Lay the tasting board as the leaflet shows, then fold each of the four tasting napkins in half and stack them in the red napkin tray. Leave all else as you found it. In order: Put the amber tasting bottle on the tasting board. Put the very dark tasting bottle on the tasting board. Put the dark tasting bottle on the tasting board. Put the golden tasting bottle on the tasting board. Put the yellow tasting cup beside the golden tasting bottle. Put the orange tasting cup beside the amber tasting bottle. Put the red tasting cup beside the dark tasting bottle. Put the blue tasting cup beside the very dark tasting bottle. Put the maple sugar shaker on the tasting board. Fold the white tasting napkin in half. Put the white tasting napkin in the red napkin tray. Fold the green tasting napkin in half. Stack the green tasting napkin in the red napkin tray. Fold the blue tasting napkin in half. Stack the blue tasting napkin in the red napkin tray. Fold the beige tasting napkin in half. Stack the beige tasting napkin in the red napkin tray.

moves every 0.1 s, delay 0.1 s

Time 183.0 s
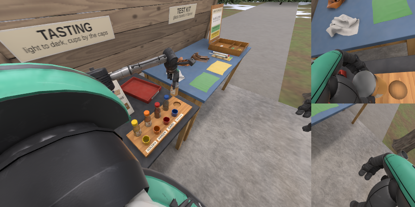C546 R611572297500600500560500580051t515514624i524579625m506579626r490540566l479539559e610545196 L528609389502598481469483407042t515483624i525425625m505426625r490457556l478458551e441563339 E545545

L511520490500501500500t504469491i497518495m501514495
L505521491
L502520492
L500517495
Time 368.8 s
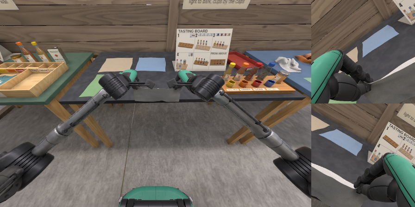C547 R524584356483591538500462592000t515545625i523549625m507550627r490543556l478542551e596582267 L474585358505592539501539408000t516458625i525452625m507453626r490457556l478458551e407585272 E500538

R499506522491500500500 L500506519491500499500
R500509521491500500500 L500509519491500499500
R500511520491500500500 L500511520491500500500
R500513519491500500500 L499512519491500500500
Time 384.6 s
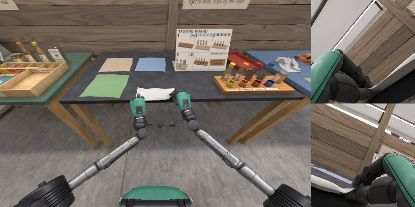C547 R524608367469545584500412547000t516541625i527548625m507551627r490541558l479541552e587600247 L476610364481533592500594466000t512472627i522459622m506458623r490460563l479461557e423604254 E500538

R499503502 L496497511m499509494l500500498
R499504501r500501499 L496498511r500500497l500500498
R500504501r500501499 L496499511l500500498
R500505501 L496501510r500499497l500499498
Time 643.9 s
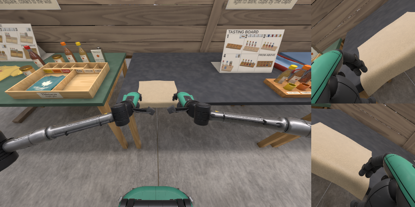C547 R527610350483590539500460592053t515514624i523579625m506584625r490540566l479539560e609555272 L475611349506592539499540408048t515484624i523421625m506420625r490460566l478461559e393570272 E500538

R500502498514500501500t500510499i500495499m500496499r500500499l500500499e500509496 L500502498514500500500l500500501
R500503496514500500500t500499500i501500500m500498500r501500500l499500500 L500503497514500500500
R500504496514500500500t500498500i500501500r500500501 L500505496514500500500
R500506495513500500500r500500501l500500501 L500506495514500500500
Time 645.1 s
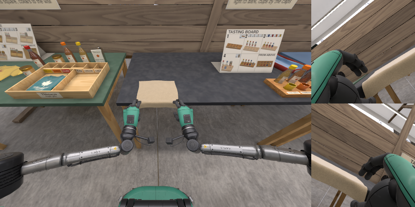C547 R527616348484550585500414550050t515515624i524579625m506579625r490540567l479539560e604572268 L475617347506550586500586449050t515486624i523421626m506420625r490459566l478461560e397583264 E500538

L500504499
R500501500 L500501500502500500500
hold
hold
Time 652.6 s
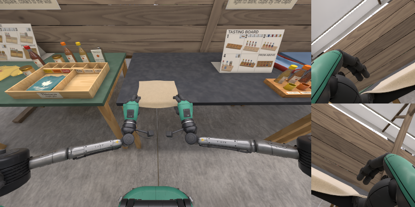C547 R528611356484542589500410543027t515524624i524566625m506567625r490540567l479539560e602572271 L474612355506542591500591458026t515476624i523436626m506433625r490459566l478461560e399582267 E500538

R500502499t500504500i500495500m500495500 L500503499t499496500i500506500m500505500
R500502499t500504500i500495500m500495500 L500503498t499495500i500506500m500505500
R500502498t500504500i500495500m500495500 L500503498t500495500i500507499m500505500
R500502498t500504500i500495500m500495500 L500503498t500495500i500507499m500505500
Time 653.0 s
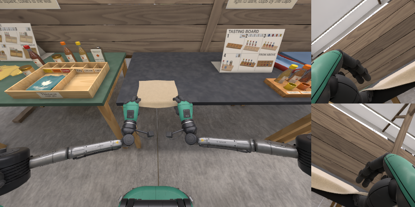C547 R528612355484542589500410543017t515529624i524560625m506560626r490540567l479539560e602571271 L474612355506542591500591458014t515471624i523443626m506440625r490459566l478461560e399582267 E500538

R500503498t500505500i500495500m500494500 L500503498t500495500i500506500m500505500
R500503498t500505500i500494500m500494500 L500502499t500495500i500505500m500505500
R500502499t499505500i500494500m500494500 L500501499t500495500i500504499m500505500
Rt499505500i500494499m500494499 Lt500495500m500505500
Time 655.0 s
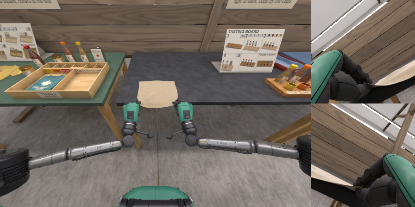C547 R527611354483543589500410544000t515540625i525547625m506547626r490541558l478541552e602571270 L474612353506544590500590456000t514459625i523452625m506452625r490459558l479460552e398582267 E500538

R499484494493500500500r500501499 L500483495493500500500r499499499l500499499
R500482494491500500500r500502499 L500482494491500500500r500499499
R500481494489500500500 L501481494489500500500
R500481494488500500500e510482497 L500481495488500500500
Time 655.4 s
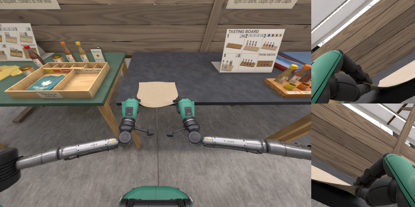C547 R527605351484553583500415553000t515540625i525548625m506547626r490542556l478542551e607567268 L474606351506553585500585447000t514459625i523452625m506452625r490458556l478459551e394579266 E500538

R500480495488500500500e509481498 L500481495488500500500
R500481496489500500500e509483498 L500481495488500500500
R500482496489500500500 L500481495488500500500
R500481496489500500500 L500481495489500500500
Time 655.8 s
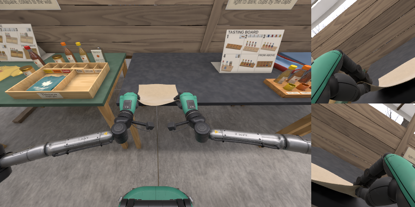C547 R527598349484566573501426567000t515540624i525548625m506547626r490543556l478542551e611560267 L474599349506567574500574433000t514459625i523452625m506452625r490457556l478459551e391574267 E500538

R500480495489500500500 L500480495490500500500e496486507
R500480495490499500500 L500481495490500500500e497485508
R500479495491500500500 L500480495490500500500
R500479495491500500500 L500480495491500500500
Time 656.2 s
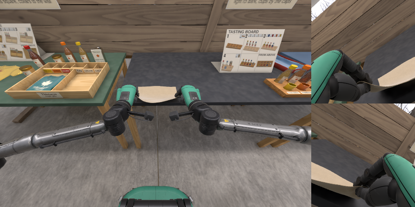C547 R527590346483577562501437578000t515540624i525548625m506547626r490543556l478542551e613554267 L474591346506578563500563422000t514459625i523452625m506452625r490457556l478459551e389568269 E500538

R500480495491500500500 L500480495492500501500
R500482496493500500500 L500482496493500501500
R500486497495500500500 L501485497494500500500
R500491498496500500500 L500491498
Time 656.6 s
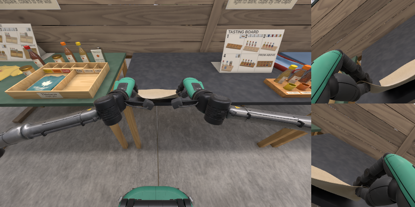C547 R527582344483584552501447585000t515541624i525548625m506547626r490543556l478542551e614549267 L474583344506585553499553415000t514458625i523451625m506452625r490457556l478459551e389564272 E500538

L500496499499500500500
hold
hold
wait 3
R500498500 L500497499
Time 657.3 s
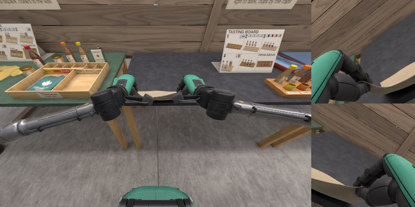C547 R527580344483585549501450587000t515541624i525548625m506547626r490543556l478542551e615547267 L474581343506586550499550413000t514458624i523451625m506452625r490457556l478459551e390563273 E500538

R500496500 L500494499499500500500
R500496502498500500500 L500494502497500500500
R500499505495500500500 L500498505495500500500
R500503513491500500500e495492509 L500503514492500500500
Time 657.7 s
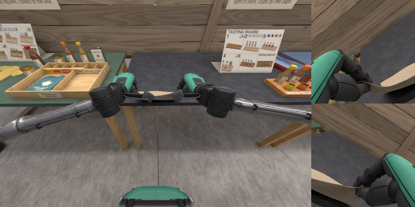C547 R527579344483586547501452588000t515541624i525548625m506547626r490543556l478542551e614547267 L474579344506588547499548412000t514458624i523451625m506452625r490457556l478459551e390563274 E500538

R500505521489500500500 L500506522489500500500
R500506524488500500500 L500508525488500500500
R500508523488500500500 L500509524488500500500
R500509521490500500500 L500511521490500500500e510496512
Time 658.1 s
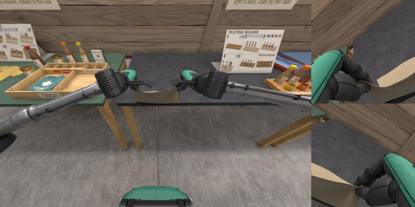C547 R527583352483593533501467594000t515541624i525549625m506548626r490543556l478542551e611544272 L474583352505594533499533406000t515458624i523451625m506452625r490457556l478459551e394562278 E500538

R500510519491500500500 L500511519491500499500
R500513518491500500500 L500513518491500499500
R500514518492500501500 L500513518491500500500
R500515518492500500500 L500515518492500500500
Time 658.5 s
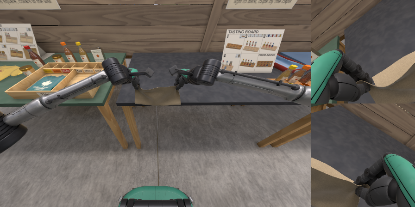C547 R527588360483597519501481598000t516541624i525549625m506547626r490543556l478542551e607544278 L475588360506598519499519402000t515458624i524451625m506452625r490457556l478459551e398561282 E500538

R500516517491500500500 L500515517491500500500
R500516516490500500500e486499513 L500516516491500500500
R500516516490500500500e485499513 L500516516491500500500
R500516516490500500500e484501513 L500517515490500500500
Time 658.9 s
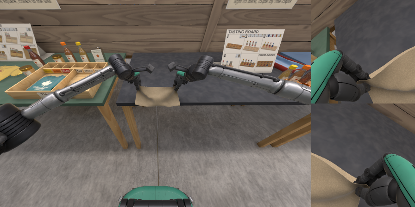C547 R527595367483598505501495600000t516541624i525549625m506547626r490543556l478542551e601545283 L475595367505600505499505400000t515458624i524451625m506452625r490457556l478459551e404561287 E500538

R500517514490500500500 L500516514490500500500
R500515512492500500500 L500515512491500500500
R500511509494500500500 L500511509494500500500
R501505504 L500505504497500500500
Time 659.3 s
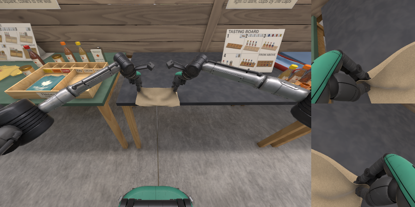C547 R527602372482598491500509600000t516541624i525549625m506547626r490543556l478542551e594546288 L474602372505599491499491400000t515457624i524451625m506452625r490457556l478459551e411561290 E500538

hold
R500499499
hold
hold
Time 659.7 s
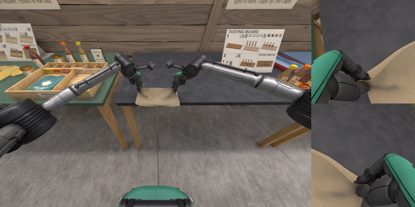C547 R527602373482598490500510599000t516541624i525549625m506547626r490543556l478542551e593546289 L475603372505599489499489401000t515457624i524451625m506452625r490457556l478459551e413561292 E500538

R500503502498500500500 L500503502499500500500
R500506504497500500500 L500506503497500500500
R500508506496500500500 L500509505496500500500
R500510507496500500500 L500510506496500500500
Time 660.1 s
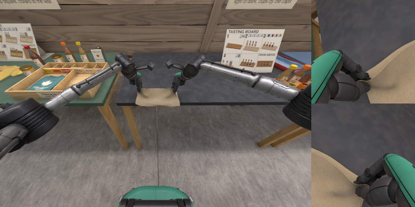C547 R527604374482598487500513599000t516542624i525549625m506547626r490543556l478542551e591547290 L475605373505599487499487401000t515457624i524451625m506452625r490457556l478459551e414561292 E500538

R500510506496500500500 L500510505496500500500
R500509504497501500500 L500510504497500500500
R500508503498500500500 L500509503498500500500
R500508503498500500500 L500508502498500500500
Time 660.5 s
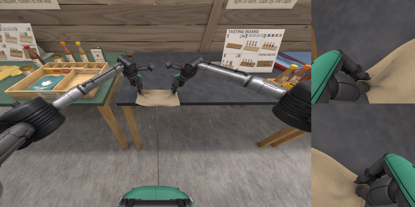C547 R527608376482597482501519598000t516542624i525549625m506547626r490543556l478542551e587548292 L474609375505598481499481402000t515457624i524450625m506452625r490457556l478459551e418562293 E500538

R500506502 L500506501498500500500
R500504501499500500500 L500504501
R500502501
L500500500
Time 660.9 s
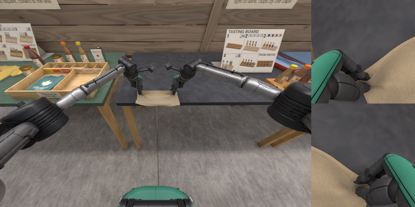C547 R527611376482596479500521598000t516542624i525549626m506547626r490543556l478542551e585550293 L475612376505598479499479402000t515457624i524450625m506452625r490457556l478459551e419562294 E500538

hold
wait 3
R501499500
hold
hold
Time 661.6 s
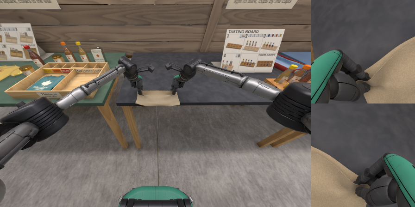C547 R527611377482596480500521598000t516542624i525549626m506547626r490543556l478542551e585550293 L475612376505598479499479402000t515457624i524450625m506452625r490457556l478459551e420562294 E500538

hold
Rt503525488i494487494m498489492r500500501 Lt504475488i496514494m499511493r500500501l500500501
Rt501505497i499505501m500507499r500499502l501499503 Lt501496497i500497500m500494498r500500503
Rt500480501i502523502m500527502r500498505l501498507 Lt500519500i501478501m501475500r500502508l501502505
Rt499471501i502528500m500527501r500498508l500498505 Lt500529501i500473500m501471501r500501506l501502507
Rt498472501i500521498m499519499 Lt500530501i500478499m501476500r500501503
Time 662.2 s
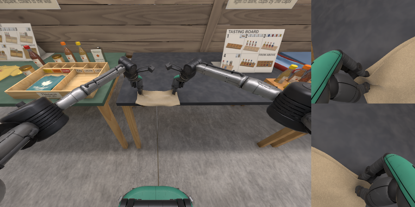C547 R527611377482596480500521598002t517540623i524558627m507556626r490542558l479540554e585550293 L475612376505598479499479402000t515459623i525444626m506444624r490458559l478459553e420562294 E500538

Rt499486500i499510498m499514499r500499505l500500502 Lt500515500i499488499m500489500r500500502l500500504
Rt500496500m499511499r500500502 Lr500500502
Rm500510499 Li499498500r500500502
Rt500501500l500500501 Lt500499500r500500502
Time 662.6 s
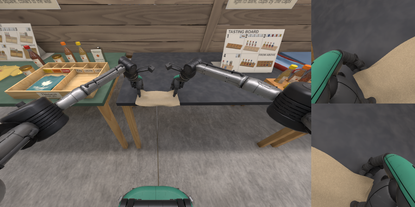C547 R527611377482596480500521598050t515513624i524579626m506577625r490540566l478540558e585550293 L475612376505598479499479402050t515486624i524421626m506421625r490459564l479461559e420562294 E500538

Rm500505500 Lr500501501
R500499500 Lr500501501
Rm500502502 L500499500
R500498500m500500502 L500498500
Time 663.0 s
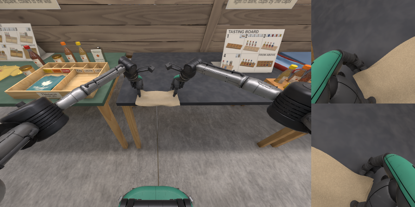C547 R527610377482596480500521598053t515514624i524579626m506584624r490540566l478540559e585550293 L475612376505598479499479402050t515485624i524421626m506421625r490460566l479461560e420562294 E500538

R500497500m501499501 L500497501
R500497501m501498501 L500496501
R500496501m500497500 L500496500
R500495500m500497500 L500496500
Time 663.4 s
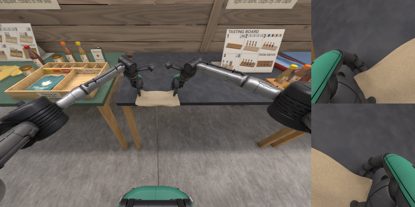C547 R527610377482596480501521598052t515514624i524579626m507582626r490540566l478540559e585549293 L475610376505598479499479402050t515485624i524421626m506420625r490460566l479461560e420562294 E500538

R500494500 L500495500
R500492500 L500491500
R500488499501500500500 L500487499501500500500
R500484498502500500500e505490499 L500483498502500500500e494492500
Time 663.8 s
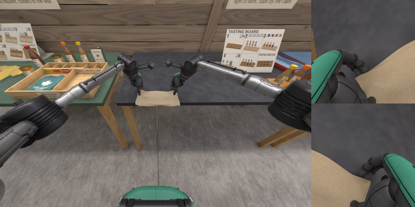C547 R527607377482596480500521598051t515514624i524579626m507580626r490540566l478540559e585549293 L475608376505598479499480402050t515485624i524421626m506420625r490460566l479461560e420561294 E500538

R500481497503500500500 L500481497503500500500
R500484497 L499484497
R500493498 L500493498
hold
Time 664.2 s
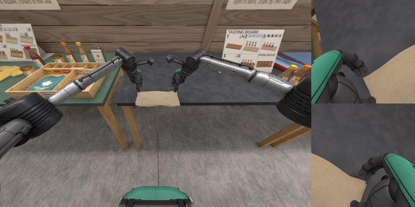C547 R528600376482597483501517598051t515514624i524579626m507580626r490540566l478540559e588545293 L474601376505598483499483402050t515485624i524421626m506420625r490460566l479461560e417559295 E500538

hold
hold
R500498495504500499500 L500498494504500500500
R500496489508500499500 L501496488508500500500
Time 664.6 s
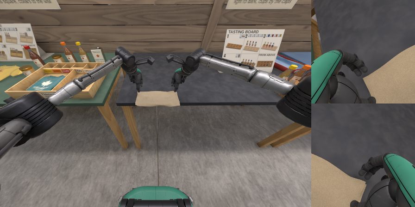C547 R527600376482597483501517599051t515514624i524579626m507580626r490540566l478540559e588545292 L475601375505598483499483401050t515485624i524421626m506420625r490460566l479461560e417559294 E500538

R499495483512500500500 L501496483512500499500
R499496479514500500500 L501495480514500499500
R499497478514500500500 L501497478514500500500
R499498479514500500500 L502498479514500500500
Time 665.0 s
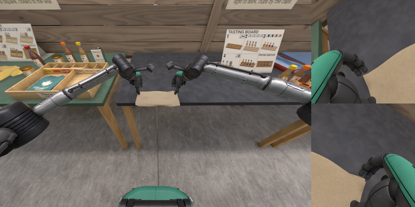C547 R527599370483599501501499600051t515514624i524579626m507580626r490540566l478540559e596545287 L475599369506600501499501400050t515485624i524421626m506420625r490460566l479461560e408562289 E500538

R499499480514500501500 L502499481514500500500
R499500481513500501500 L501500481513500501500
R499501481513500501500 L501501481512500502500e487504488
R499502481512499501500e512506486 L502502482512499502500e489504489
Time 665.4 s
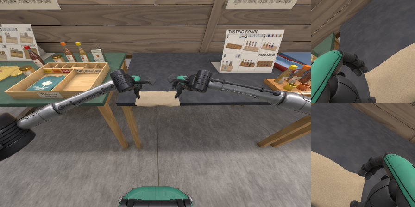C547 R527598362483596522501478598051t515514624i524579626m507580626r490540566l478540559e604548280 L476599361505598522499522402050t515485624i524421626m506420625r490460566l479461560e400565282 E500538

R499503482512499501500e511506487 L502502483512499501500
R499503482512500501500 L501503483511499502500
R499504482511500501500 L501504483510499502500
R499504484511499501500 L502504484511499502500
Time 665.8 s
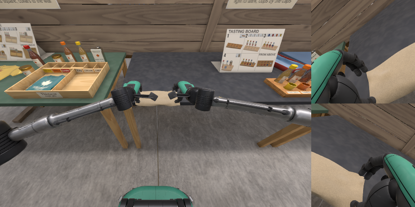C547 R526599355481590539501461592051t515514624i524579626m507580626r490540566l478540559e609551274 L476599354502592538500538408050t515485624i524421626m506420625r490460566l479461560e397567278 E500538

R499505484511499502500 L502505484511499503500
R500506485511499502500 L502505485511499503500
R500506487511499502500 L502506487511498503500
R500507488511499501500 L501507489511498503500
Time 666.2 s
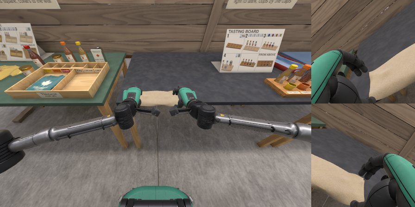C547 R526600349479582553501446584051t515514624i524579626m507580626r490540566l478540559e612556268 L477601348498585553499553415050t515485624i524421626m506420625r490460566l479461560e395571274 E500538

R499507490511499501500 L501507491512498502500e503508495
R500508492512499502500 L501508492513498502500e504508496
R500509496512499502500 L501509495514498503500
R500511498512499502500 L501512497514498503500
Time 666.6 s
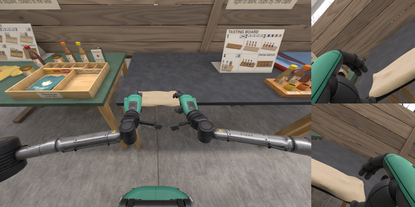C547 R526603345476572565501433574051t515514624i524579626m507580626r490540566l478540559e612561265 L477604345494574568500568426050t515485624i524421626m506420625r490460566l479461560e397576272 E500538

R500512499512499501500 L501513499515497502500
R500514499511499501500e495510501 L501515499515497502500
R501515500511498501500 L501516499516497502500
R501516501511498502500 L500517499516497502500
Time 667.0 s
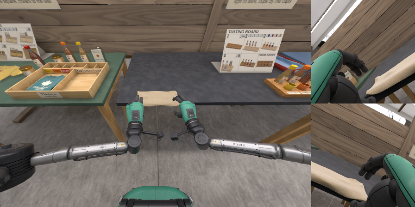C547 R525608345474559576501421562051t515514624i524579626m507580626r490540566l478540559e610566264 L477609345489557582500582443050t515485624i524421626m506420625r490460566l479461560e401581270 E500538

R501518501510498502500 L501519499515497502500
R500518501509498501500 L501518499515497502500
R500516502507499500500 L500516499513497501500
R500512502505499501500 L500512499510498501500e515508502
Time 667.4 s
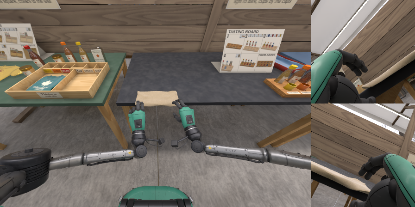C547 R526615346470547583500413550051t515514624i524579626m507580626r490540566l478540559e607571264 L477616345484536592499593463050t515485624i524421626m506420625r490460566l479461560e408588269 E500538

R500506501 L500507500e509503503
L500502500501499500500
hold
hold
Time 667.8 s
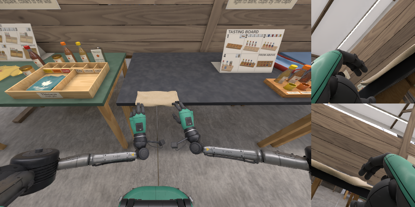C547 R526618347469545584501412547051t515514624i524579626m507580626r490540566l478540559e605574265 L477618345482530594500595469050t515485624i524421626m506420625r490460566l479461560e412590270 E500538

R500499503 L500498504
R500498508 L500497508
R500496512 L500496512
R500495513 L500496514
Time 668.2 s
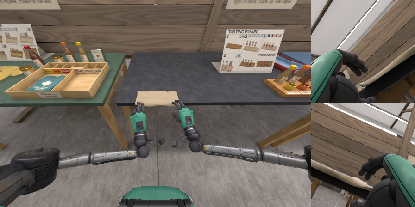C547 R526617349470545584501412547051t515514624i524579626m507580626r490540566l478540559e605574265 L477618347482531593500595469050t515485624i524421626m506420625r490460566l479461560e412590270 E500538

R500495513 L500495514
R500496512 L500495512
R500496511 L500496511
R500496510 L500497510
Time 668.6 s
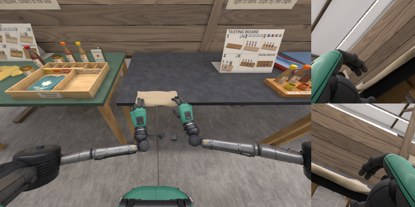C547 R526615354469545584500412547051t515514624i524579626m507580626r490540566l478540559e604573267 L477616353482530593500595469050t515485624i524421626m506420625r490460566l479461560e413589272 E500538

R500497509 L500497508
R500497507e498497505 L500496506
R500496504 L500496504
R500495502 L500495502
